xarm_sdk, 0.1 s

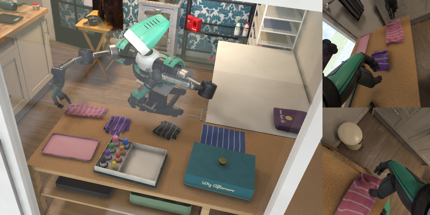R 693 -178 834, -24 51 -83, 35 -75 -57, 54, tips 15 12 124, 24 81 125, 7 81 125, -10 40 66, -22 39 60. L 491 228 920, 0 0 -100, -86 51 0, 19, tips 15 -30 124, 23 -63 125, 6 -64 125, -10 -40 66, -21 -39 59. Base. Camera 1626 1178 1993, -67 -46 -59, -60 79 7
right.set_servo_cartesian([693.3, -177.8, 833.9, -145.6, 0.0, 25.2])
right.set_gripper_position(474)
right.move_thumb(14.9, 12.5, 124.3)
right.move_index(23.7, 80.8, 125.3)
right.move_middle(6.6, 81.3, 125.3)
right.move_ring(-9.9, 40.1, 66.5)
right.move_little(-21.5, 39.0, 60.1)
left.set_servo_cartesian([490.9, 227.6, 920.4, 179.9, -0.3, -120.9])
left.set_gripper_position(165)
left.move_thumb(15.2, -29.8, 124.0)
left.move_index(23.5, -63.4, 125.0)
left.move_middle(6.4, -63.6, 125.1)
left.move_ring(-9.9, -40.4, 66.1)
left.move_little(-21.4, -39.3, 59.2)
base.move(0.0, 0.0, 0.0)

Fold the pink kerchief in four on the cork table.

right.set_servo_cartesian([690.8, -177.2, 821.0, -145.1, -0.1, 25.2])
right.set_gripper_position(477)
right.move_thumb(15.0, 12.3, 124.3)
right.move_index(23.6, 81.3, 125.3)
right.move_middle(6.5, 81.2, 125.2)
right.move_ring(-10.3, 40.1, 66.4)
right.move_little(-21.0, 38.9, 59.7)
left.set_servo_cartesian([490.8, 227.5, 920.6, 179.9, -0.3, -120.9])
left.set_gripper_position(166)
left.move_thumb(14.9, -29.5, 124.2)
left.move_index(23.9, -64.0, 125.2)
left.move_middle(6.2, -64.0, 125.2)
left.move_ring(-9.9, -40.4, 66.2)
left.move_little(-20.9, -39.6, 59.3)
base.move(-0.1, 0.0, 0.0)
